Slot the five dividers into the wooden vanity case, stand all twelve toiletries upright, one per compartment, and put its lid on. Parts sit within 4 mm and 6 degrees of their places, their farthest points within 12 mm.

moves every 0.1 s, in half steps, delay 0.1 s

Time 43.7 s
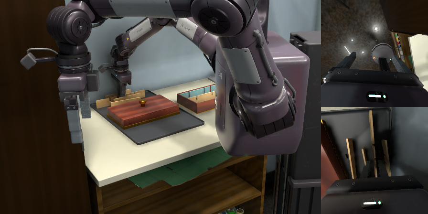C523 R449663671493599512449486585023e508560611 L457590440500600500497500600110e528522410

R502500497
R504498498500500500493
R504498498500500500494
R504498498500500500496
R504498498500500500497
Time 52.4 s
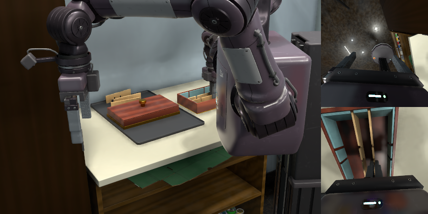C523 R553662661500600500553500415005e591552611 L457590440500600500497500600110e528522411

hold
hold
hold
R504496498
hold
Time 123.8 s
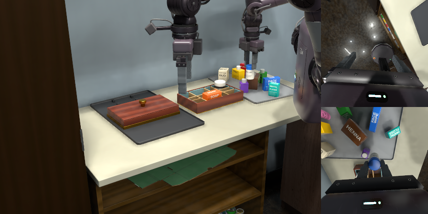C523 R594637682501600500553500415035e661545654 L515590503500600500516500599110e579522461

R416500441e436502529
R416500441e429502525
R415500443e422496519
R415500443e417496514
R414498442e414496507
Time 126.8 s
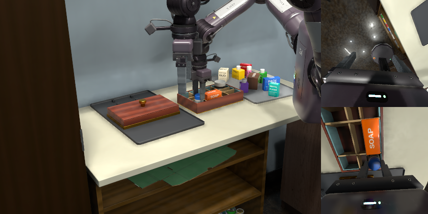C523 R535655643500600500553500415035e600547657 L515590503500600500516500599110e579522461

hold
hold
R501498498
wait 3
R504472500502502501519
R508448510502504501500
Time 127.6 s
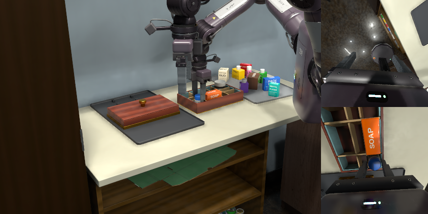C523 R535655643501600500553500415042e600547657 L515590503500600500516500599110e579522461

R521454543499512502500
R535472574498522499500
R543490593500526500500
R544500598500528500500
R542502597500528500500
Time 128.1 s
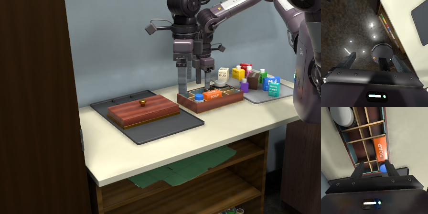C523 R541646658500600500540500408061e611547661 L515590502500600500516500599110e579522461

R542502594503528499500
R543502595503528499500
R543500595500528500500
R544500594500528500500
R543502595503528499500
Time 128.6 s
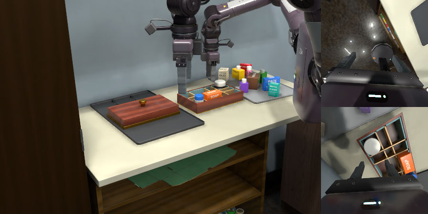C523 R553648685500600499514499401061e622552666 L515590503500600500516500599110e579522461

R543502595503528499500
R543502593500528500500
R543500593500528500500
R543500595503528499500
R543500593503528499500
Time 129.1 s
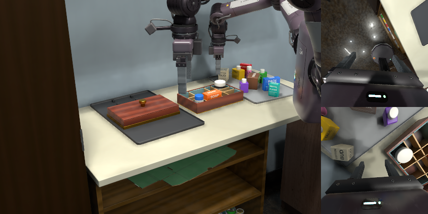C523 R564649713500600499487499401061e622557668 L515590503500600500516500599110e579522461

R540502589502526501500
R534500576502522501500
R527498556501518498500
R514496527
R504498505502502501500
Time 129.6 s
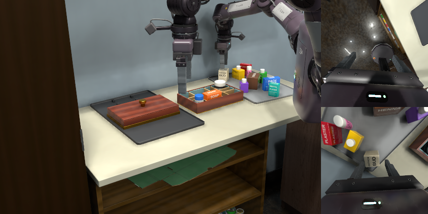C523 R574649736500600499464500407061e611563668 L515590503500600500516500599110e579522461

hold
hold
hold
hold
R504498498
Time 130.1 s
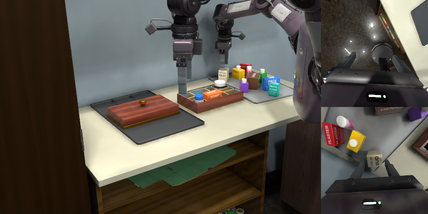C523 R574650737500600500464500407061e611564668 L515590503500600500516500599110e579522461

hold
R505496496
hold
hold
hold
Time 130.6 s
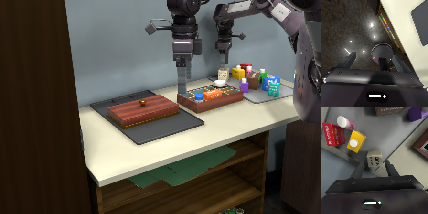C523 R575649737500600500464500407061e611564668 L515590503500600500516500599110e579522461

R499510497500498500500
R498524496
R500528496500498500500
R502524497500498500497
R502516497
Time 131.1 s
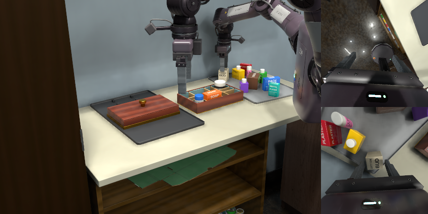C523 R574655736500600500465500406061e610566669 L515590503500600500516500599110e579522461

R502508497
R502502497502500501496
hold
hold
hold
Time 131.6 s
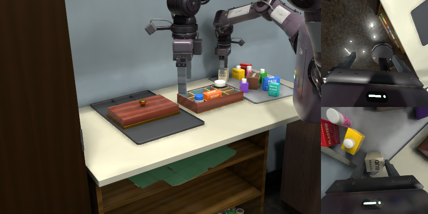C523 R574657736500600500465500406057e611567669 L515590503500600500516500599110e579522461

R504498498500500500497
hold
R502496497500500500497
hold
R502498497500500500497
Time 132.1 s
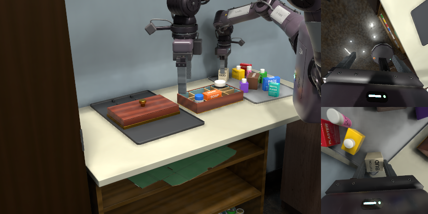C523 R574657737500600500465500406051e611567669 L515590503500600500516500599110e579522461

hold
hold
R502470497500500500497
R503440495
R500418493
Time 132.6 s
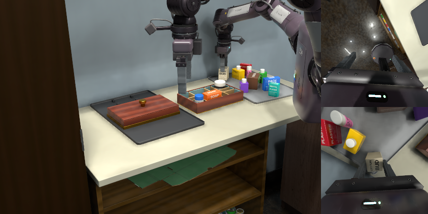C523 R574653737500600500465500406048e610566669 L515590503500600500516500599110e579522461

R496412484500498500500
R476430458500488500500
R459460432500476500500
R451484415500470500500
R446496410500470500500
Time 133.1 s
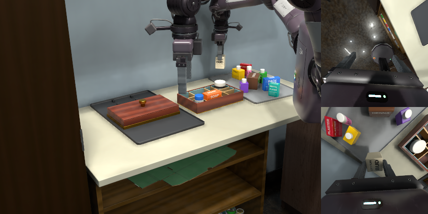C523 R567637726500600500478500403047e613555666 L515590503500600500516500599110e579522461

R445500409500470500500
R443500408500470500500
R443500408500470500500
R443500408500468500500
R445500409499468502500
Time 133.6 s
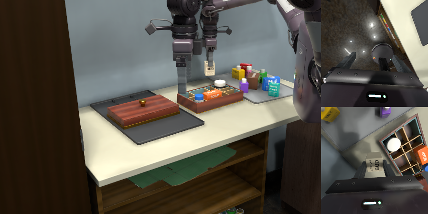C523 R549637699500600501510501401047e614548663 L515590503500600500516500599110e579522461

R445500409497470501500
R444500411498470499500
R444500411500468500500
R445500409499468502500
R445500412499470502500
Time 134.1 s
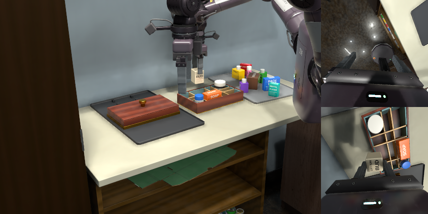C523 R533638674500600500539500408047e604545657 L514590503500600500516500599110e579522461

R455500427500476500500
R467500446500482500500e465504484
R481498465499490502500e480508495
R493498484499494502500e488506497
R499496495
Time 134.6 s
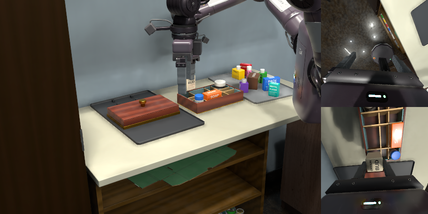C523 R525639661500600500553500415047e597545654 L514590503500600500516500599110e579522461

hold
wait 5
R503498499
hold
hold
R503518499
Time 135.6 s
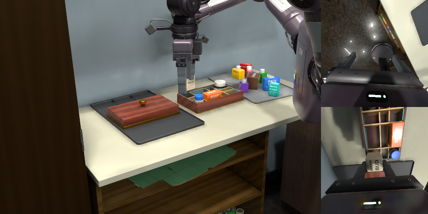C523 R524639661500600500553500415047e597545654 L515590503500600500516500599110e579522461

R505540499
R504548500
R503546499
R503546499
R502544497
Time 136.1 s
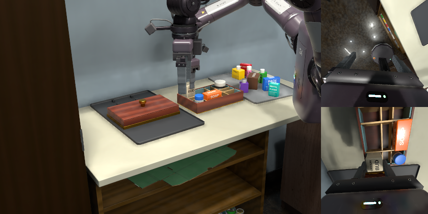C523 R525650662500600500553500415047e595549655 L515590503500600500516500599110e579522461

R502528497
R502512497500500500508
hold
hold
hold
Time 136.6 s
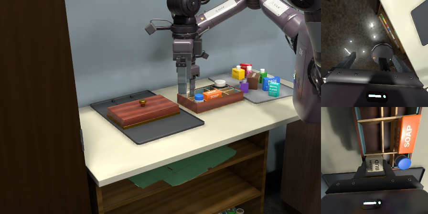C523 R525656661500600500553500415047e594552656 L515590503500600500516500599110e579522461

hold
R503498499
hold
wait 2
R503474499500500500504
R510450503
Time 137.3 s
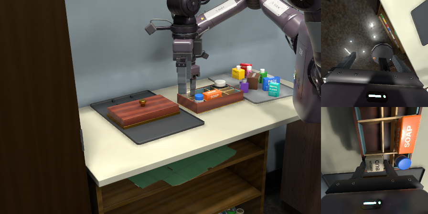C523 R525654662500600500553500415055e594551656 L514590503500600500516500599110e579522461

R536450517502492501500
R567466535502486501500
R584482547500482500500
R589496550498480499500
R589502550500480500500
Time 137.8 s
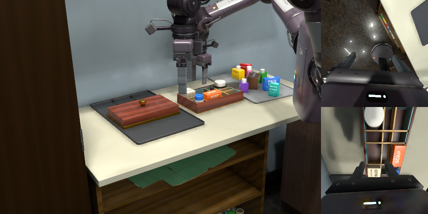C523 R539646670500600500563500422059e608548660 L515590503500600500516500599110e579522461

R590502549501482498500
R589502546501480498500
R589502546501480498500
R591502547500480500500e566504502
R590502549500480500500e561492492
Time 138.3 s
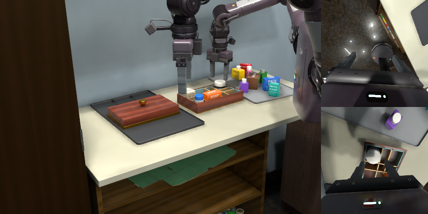C523 R564648684500600500576500435059e630552666 L515590503500600500516500599110e579522461

R590500549503482499500e550482486
R590500549503482499500e542476481
R590502549501480498500
R590502549501480498500
R590502549500482500500
